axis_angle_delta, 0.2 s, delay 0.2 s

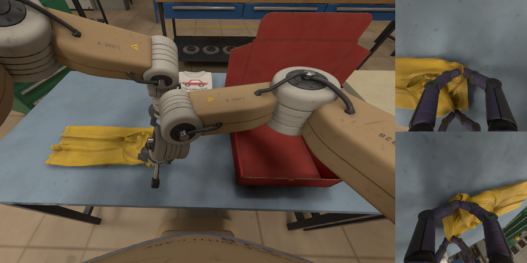R 337 154 24, 27 41 -87, -4 91 42, 0, tips 0 -10 142, 0 3 141. L 463 125 38, 17 17 -97, 0 -99 -17, 2, tips 0 10 145, 0 -8 145. Base. Head 0 52. Camera 105 1 484, 61 0 -79, 0 -100 0

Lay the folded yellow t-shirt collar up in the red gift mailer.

right position: 0.0 0.3 -0.1; rotation: 0.16 -0.89 -0.43 0.1; thumb: 0.0 0.9 -0.2; index: 0.0 -1.0 -0.3
left position: 0.0 0.0 0.0; gripper: 0.0; thumb: 0.0 -0.5 -0.2; index: 0.0 0.7 -0.2
base: 0.0 0.0 0.0
